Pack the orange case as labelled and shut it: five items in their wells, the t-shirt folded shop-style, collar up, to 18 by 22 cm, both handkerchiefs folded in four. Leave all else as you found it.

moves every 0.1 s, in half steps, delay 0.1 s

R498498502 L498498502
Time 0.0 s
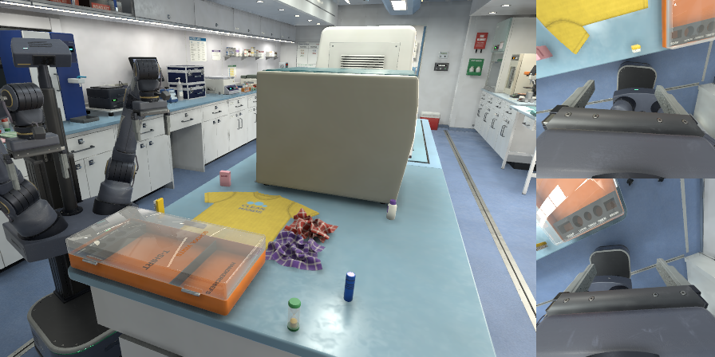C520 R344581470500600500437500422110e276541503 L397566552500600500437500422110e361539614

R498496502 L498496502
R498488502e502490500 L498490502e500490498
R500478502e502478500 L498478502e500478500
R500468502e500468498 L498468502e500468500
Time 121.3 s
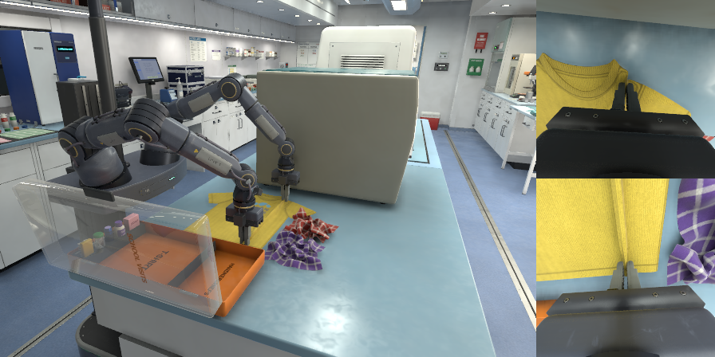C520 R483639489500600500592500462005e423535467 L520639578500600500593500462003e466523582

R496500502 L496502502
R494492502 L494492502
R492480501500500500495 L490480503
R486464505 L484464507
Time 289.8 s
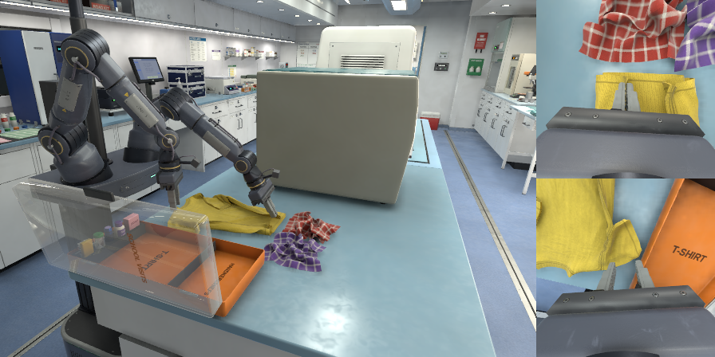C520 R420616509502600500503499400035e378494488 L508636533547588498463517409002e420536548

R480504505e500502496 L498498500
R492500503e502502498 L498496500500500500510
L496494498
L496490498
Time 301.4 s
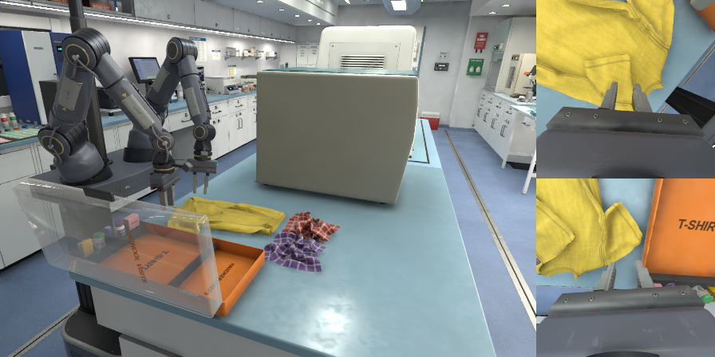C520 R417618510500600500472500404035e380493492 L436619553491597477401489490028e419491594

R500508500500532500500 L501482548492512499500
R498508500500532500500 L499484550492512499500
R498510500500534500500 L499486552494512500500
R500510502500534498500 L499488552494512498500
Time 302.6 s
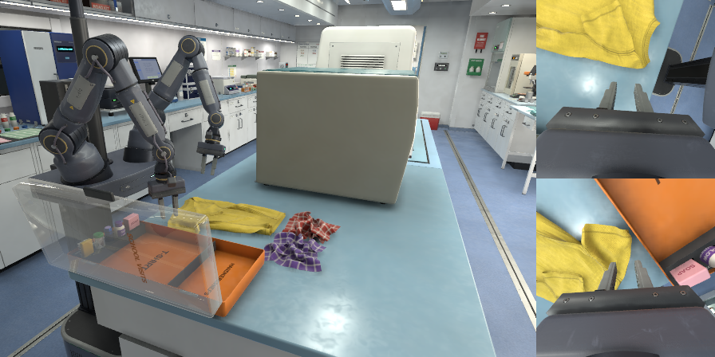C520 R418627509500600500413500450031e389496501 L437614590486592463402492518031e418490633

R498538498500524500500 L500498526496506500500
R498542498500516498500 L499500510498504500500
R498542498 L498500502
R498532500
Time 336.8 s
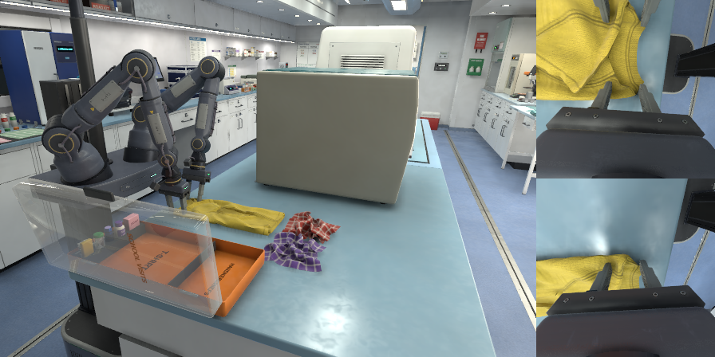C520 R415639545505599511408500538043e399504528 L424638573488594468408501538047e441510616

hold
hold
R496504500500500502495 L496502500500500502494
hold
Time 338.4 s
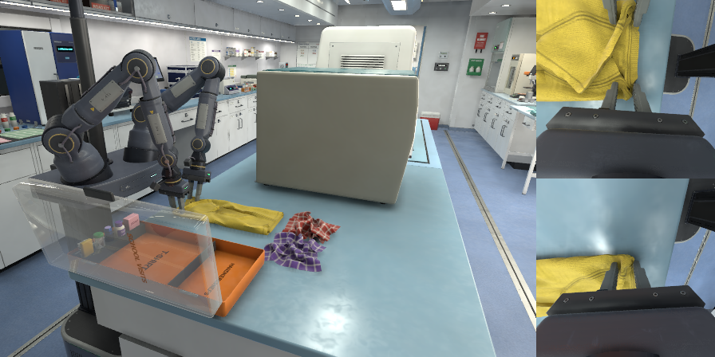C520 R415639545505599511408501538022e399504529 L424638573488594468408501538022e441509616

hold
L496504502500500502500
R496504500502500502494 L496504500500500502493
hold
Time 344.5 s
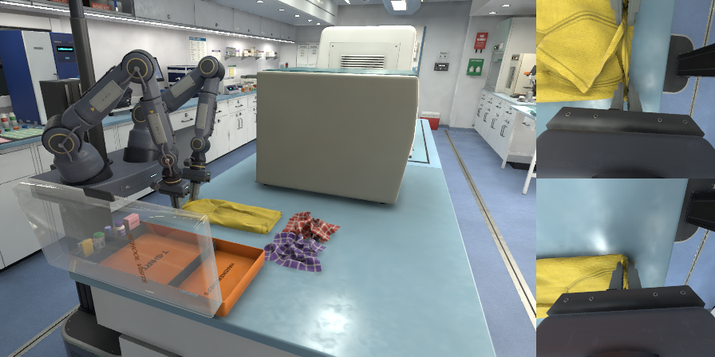C520 R415639545505599511408500538007e399504528 L424638573488594468407501538006e441509616

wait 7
R498484498500498498500 L500484498498500500500
R500462498498498496500 L504462496498500498500
R510440495496500494500 L510440495498500494500
R521424489497500492500 L521424489497500492500
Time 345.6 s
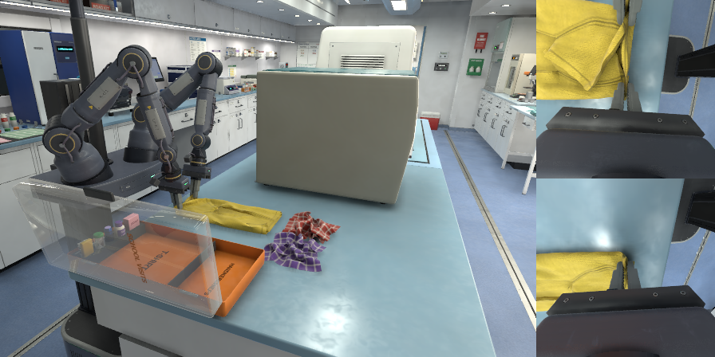C520 R417631545507599510407503538006e393498529 L425631572490594467408503538005e435502618

R533422486497500492500 L535422484497500492500
R541426483497500492500 L545428481497500492500
R552436477498500494500 L556436478496500494500
R558444476498500494500 L560442474498500496500
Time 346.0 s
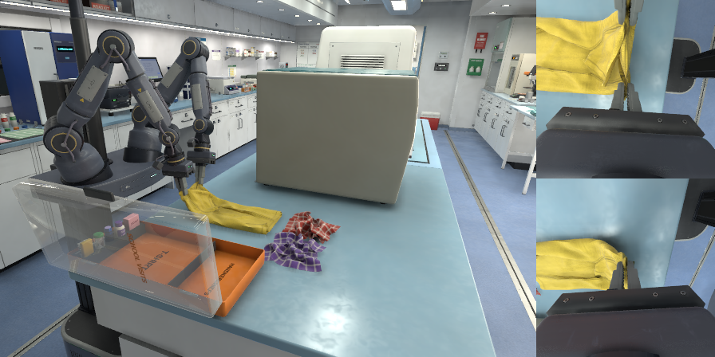C520 R425615541513599508408509538006e382489526 L435615568495593465408509538005e422490621

R564452472 L568452470498500496500
R566460472498500496500 L570460471498500496500
R570468471498500496500e513508479 L574468469498500496500
R572474471e521514479 L576474469
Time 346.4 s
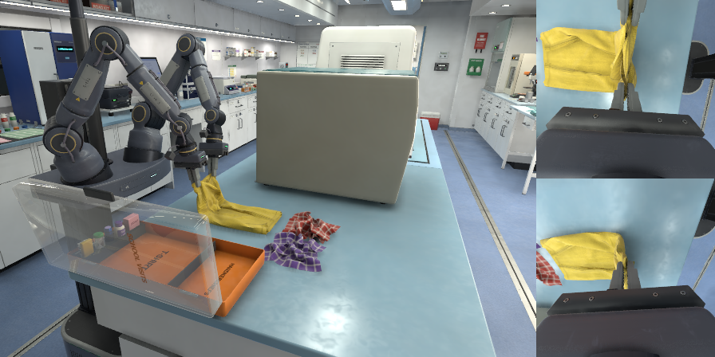C520 R443606534516598507408512538006e382488522 L453605561497593464408512538005e421489619

R572484471498500498500e529522484 L576484469e524516472
R572492471 L576492467500500498500
R574500471 L576500465
R574506469 L578506467
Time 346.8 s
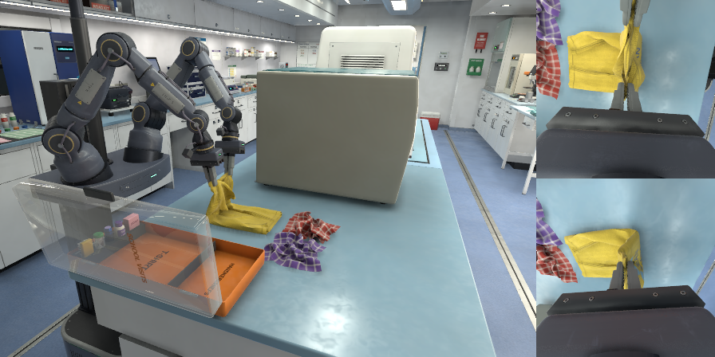C520 R457604529516598506408513537006e389494519 L468604555498593464408512538005e427494613

R572514469502500500500 L578514469500500500500
R570518471502500502500 L576518469500500502500
R568528472502500502500 L570528471500500502500
R564536474502500504500 L568536472502500504500
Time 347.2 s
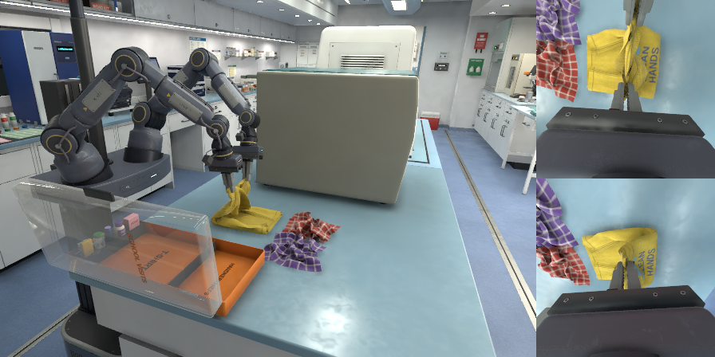C520 R473609522514599507408511537006e400505516 L485609548496593464408511538005e437505606

R560548476502500504500 L564546474502500504500
R554554477502500504500 L556554476502500504500
R545564481504500506500 L547564479504498506500
R535566484504500506500 L537568482504498506500
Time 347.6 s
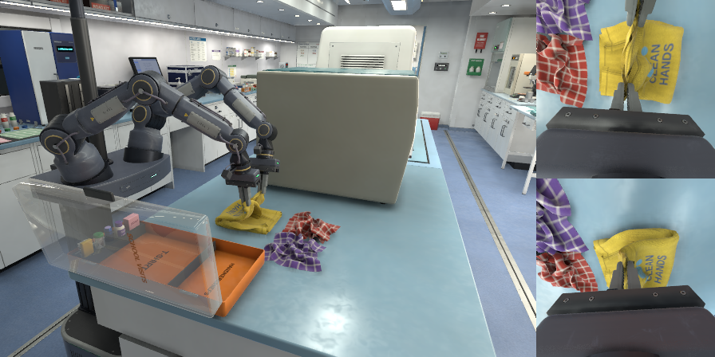C520 R485621517509599509407505537006e411524513 L498620543491594466408505538005e447522598

R525566488504500506500 L525566488502500506500
R514558493502500504500 L514558493502500504500
R506546498502500504500 L506546498502500504500
R500532498 L502532500502500502500
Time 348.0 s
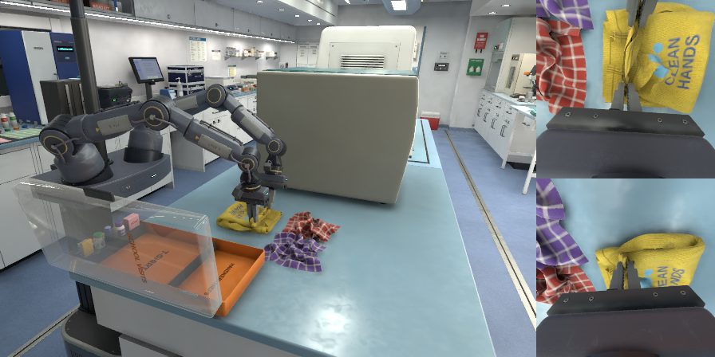C520 R490634516505599511407500538006e416540512 L502634541487594468408500538005e451537593

R498516500 L498516500
hold
hold
R496502500
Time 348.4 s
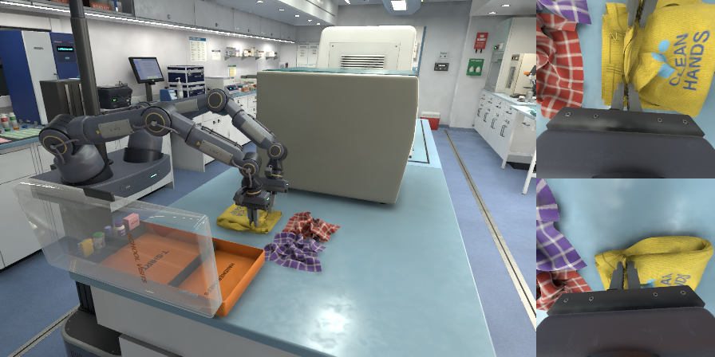C520 R490636515505599511407500538006e417542512 L502636541487594468408500538005e452539593

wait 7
R500498498498500498500 L500498498500500498500
R504494496498502494500 L504496496498500494500
R506494496498502494500 L506494496499500492500
R508496497498500494508 L506496496498500494508
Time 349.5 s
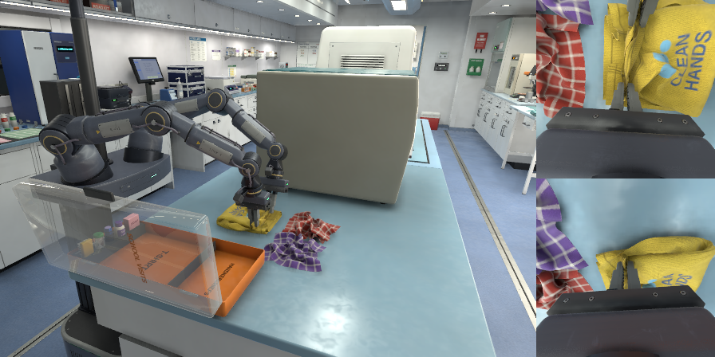C520 R491635515507599511408503538006e416540512 L503635540489594467408503538005e452538593

L506498496498500496500
R502498498496500496520 L504498498498500496520
R504498496496500494500 L504498498496500494500
R506498496497500490522 L506496496497500492505
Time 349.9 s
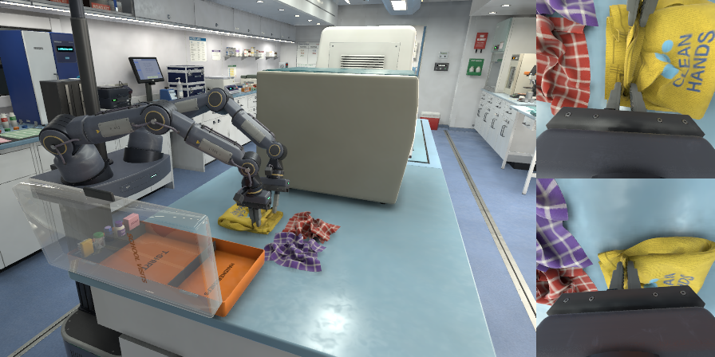C520 R492635515511599509408506538010e416540513 L505635540493594466408506538025e452538594

R510500495497500490500 L512498495497500490500
R516498493495500488500 L517498491495500488500
R523498489495500486500 L521498491495500486500
R523498489495500488500 L523498489495500486500
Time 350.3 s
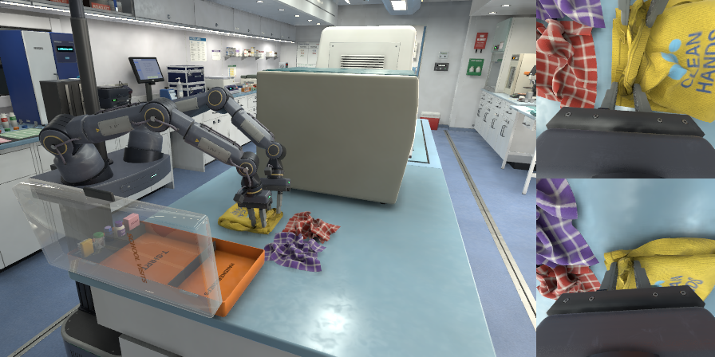C520 R496635513519598506409516538028e416538513 L508635538500593463409515538027e452537594

R521498489495500490500 L523496489495500488500
R521494491497500490503 L521494491497498492503
R514484493497500492500 L514482493496498494500
R506472494498500496512 L506470494498500496512e494486494
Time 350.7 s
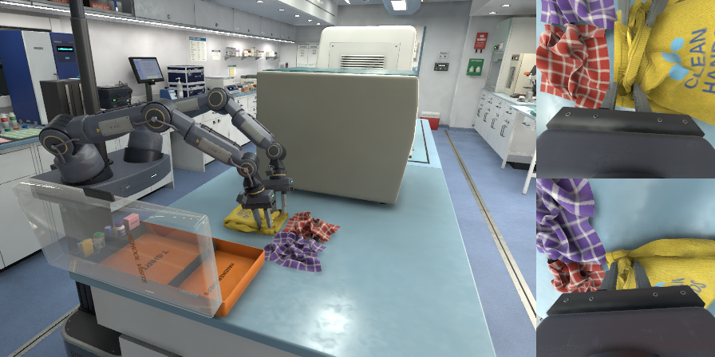C520 R501634511526596503410523537028e416539514 L514634536507591460410523537027e452538594

R498454500500500500500 L498454500500500500500
R488444503502500506524 L486446503504500506527
R473448510505500514500 L473450510507500512500
R465458514509500519511 L465458514509500519513
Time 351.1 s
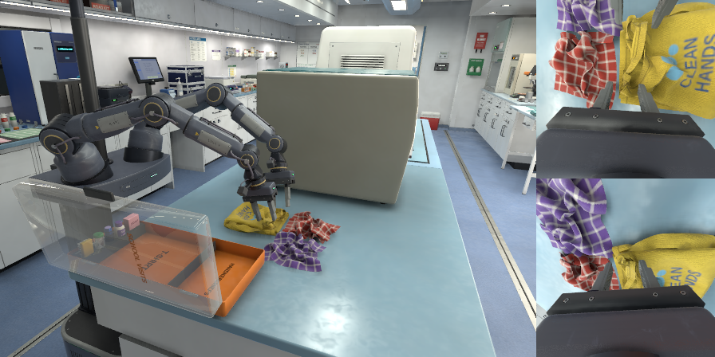C520 R500625511524597503410521537055e415533513 L512624537505592461409521537054e450530594

R465474514509500521500 L465472514509500523500
R469484510509500521500 L469484510507500520500
R480494507 L482492507505500512500
R492496503502500504500
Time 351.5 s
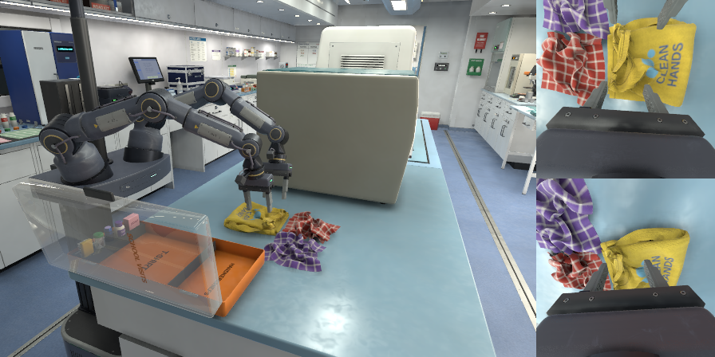C520 R494620514510599509408506538065e414532512 L506619539492594466407506537065e449529593

hold
hold
hold
R496500500 L496500500
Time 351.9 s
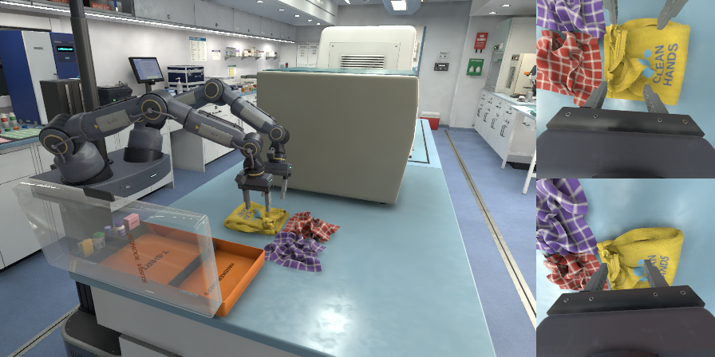C520 R493620514509599509408505538065e414532513 L506619539491594467407505538065e449529593

R494500500 L494500502 B501500500
R490498501 L490498503 B503500500
R486498505 L486498505 B506500500
R482500507 L482498505 B509500500
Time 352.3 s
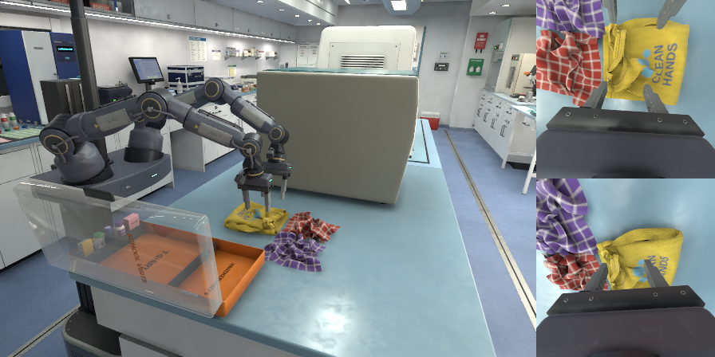C520 R493620514509599509408505538065e415530512 L506619540491594467407505537065e450528594

R480498507 L480498507 B511500500
R475498508 L477498509 B512500500
R471498510 L471498512 B513500500
R469498512 L469498512 B514500500
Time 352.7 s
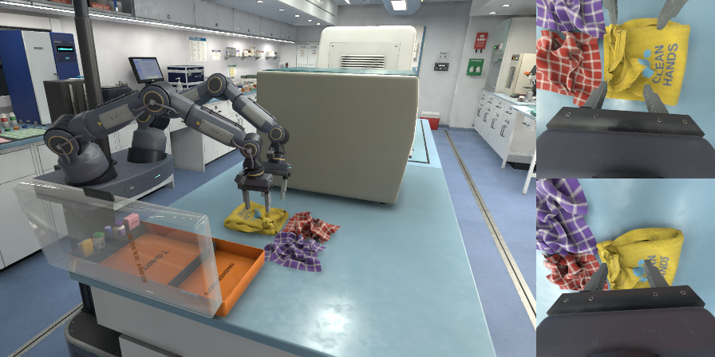C520 R493620514509599509408505538065e418525511 L506619539491594467407505538065e453523594

R469498512 L469498510 B515500500
R469498510 L471498510 B515500500
R469498510 L469498512 B515500500
R471498510 L471498512 B514500500
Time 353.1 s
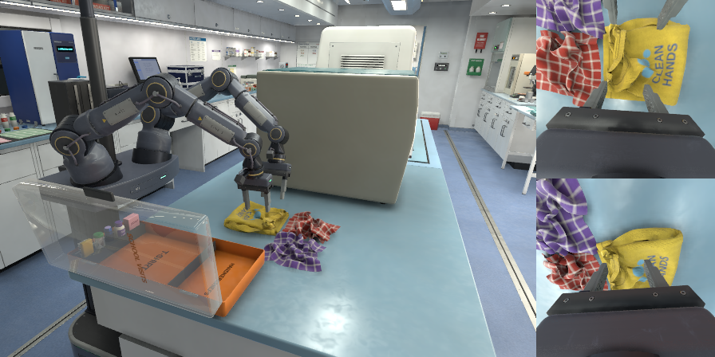C520 R493620514509599509408505538065e421519509 L506619539492594467407505537065e457518594

R473498510 L473498510 B513500500
R475498508 L475498508 B512500500
R479498509 L478498507 B511500500
R484500505 L484498505 B508500500
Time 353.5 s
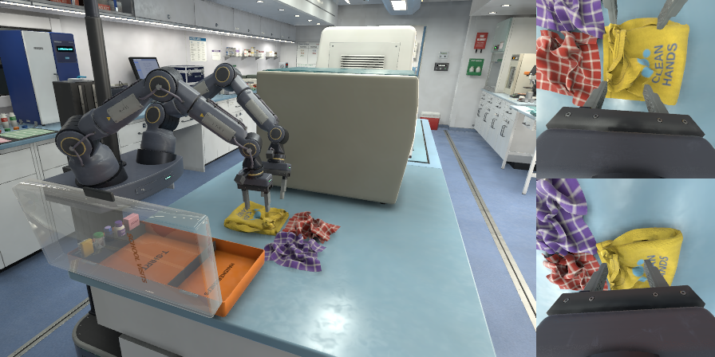C520 R493620514509599509408505538065e424515508 L506619539492594467407505537065e460515594

R486498503 L488498503 B505500500
R492496501 L492498501 B503500500
hold
hold
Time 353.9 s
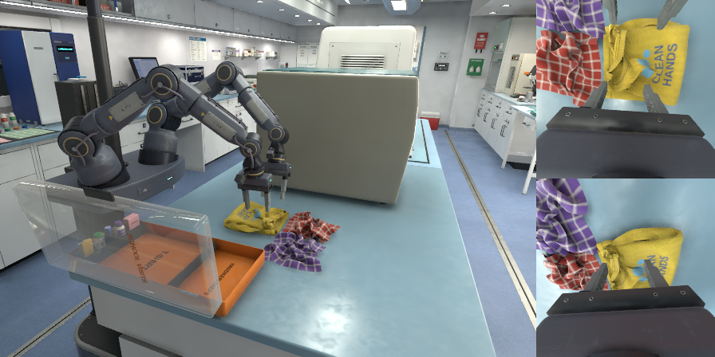C520 R493620514509599509408505538065e425514508 L506619539491594467407505538065e461514594

hold
hold
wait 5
R502498498502500500494 L504500494498500502495
R508500497504500500483 L511502489496500504484
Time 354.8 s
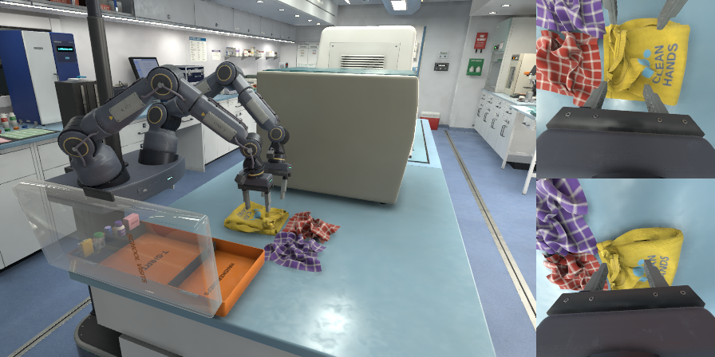C520 R493620514509599510408505538065e425514507 L506619539491594466407504537065e462514594

R514504493506500500500 L517508483494500506500
R516510493508500499476 L521514479492500505471
R516516495510500499500 L521520479489502507500
R514520497512500501491 L517524479489502507487
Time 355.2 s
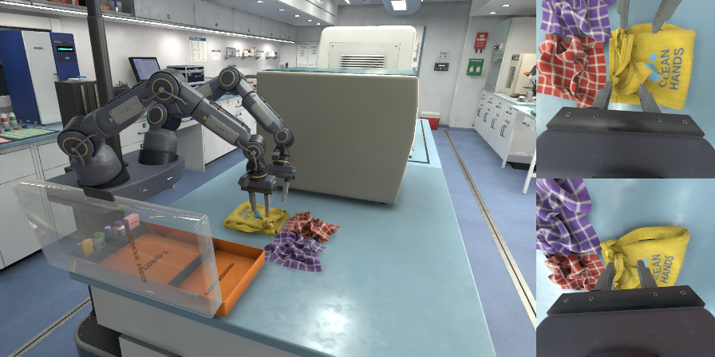C520 R497621513509599514408503538034e427519504 L510622535487592462407503538036e466523594

R508526499510500501500 L511528483491500507500
R502528500506500498500 L503530484494500506500
R498528502 L499528490496500502500
R498524502502500500500 L498524494
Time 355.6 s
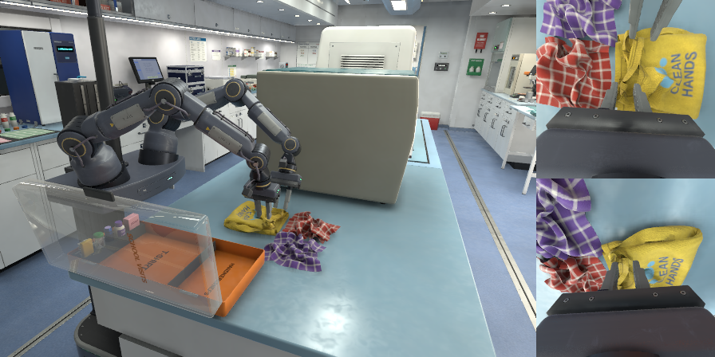C520 R499627513509597520408501538025e429525501 L513629532482588457408500538027e470532593

R498520502 L498518496
R498514502 L496514496
hold
R498500500
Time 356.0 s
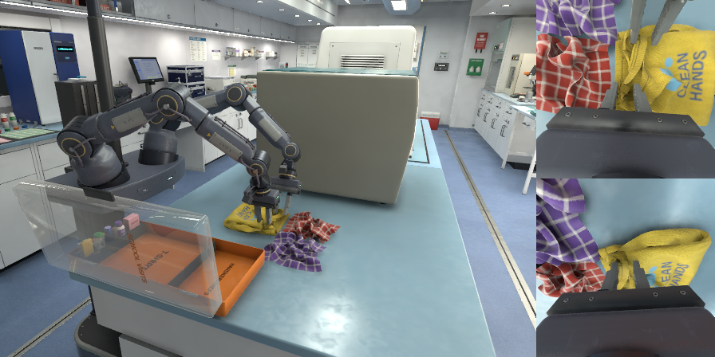C520 R499632513509597521408500538025e430527501 L513633531482588457408500538027e470534592

hold
L498498500500500500497
hold
R498498500500500500493 L498498500500500500490
hold
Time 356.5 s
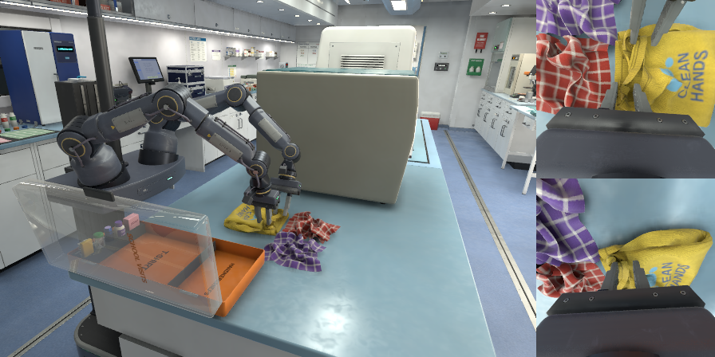C520 R499632513509597521408500538025e430527501 L513633531482588457408500538018e470534592

hold
hold
R498498500500500500491 L498498500500500500492
R498498500500500500491
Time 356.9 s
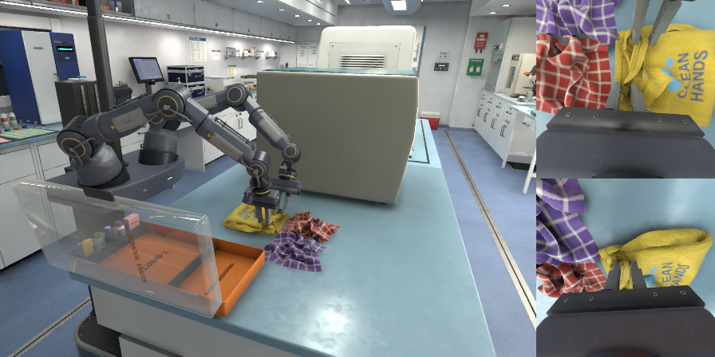C520 R499632513509597521408500538009e430527501 L513633531482588457408500538009e470534592

hold
hold
R498500500500500500497 L498498500500500500497
hold
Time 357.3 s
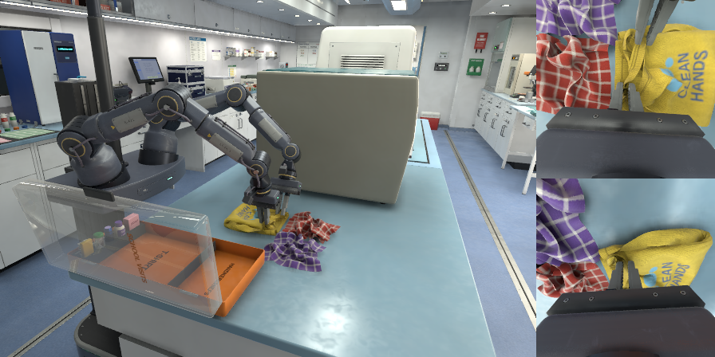C520 R499632513508597521408500538009e430527501 L513633531482588457408500538003e470534592

hold
hold
L496498500500500500495
hold
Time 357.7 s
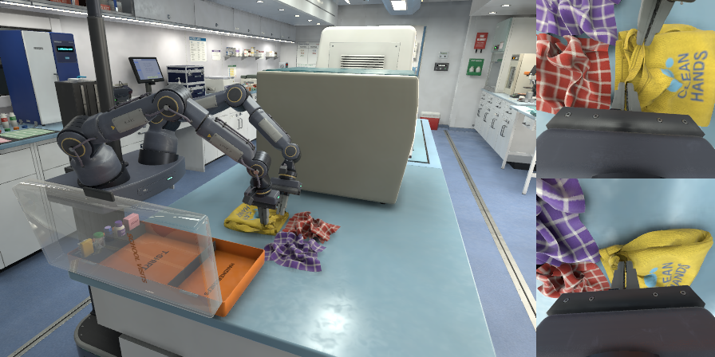C520 R499632513508597521408500538003e430527501 L513633531482588457408500538002e470534592

L498498500
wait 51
R498490500 L498492500
R500482498500498498500 L498486500
R504476496 L500478502500500498500
R511476493498500498500 L502476504
